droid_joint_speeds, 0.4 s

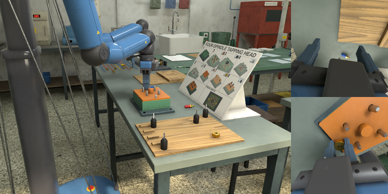R joints -42 9 92 0 -101 62, 386 57 81, 0 0 -100, -34 -94 0, 25. L joints 22 5 103 0 -108 67, 431 361 115, 0 0 -100, 100 -2 0, 94. Torso joints 770. Base. Camera 126 -1031 415, 22 92 -33, 97 -23 0

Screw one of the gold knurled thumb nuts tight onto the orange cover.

[0.00, 0.00, 0.00, 0.00, 0.01, 2.05, 1.00, 0.00, 0.00, 0.00, 0.00, 0.00, 0.00, 0.00, 0.000, 0.000, 0.000, 0.000]
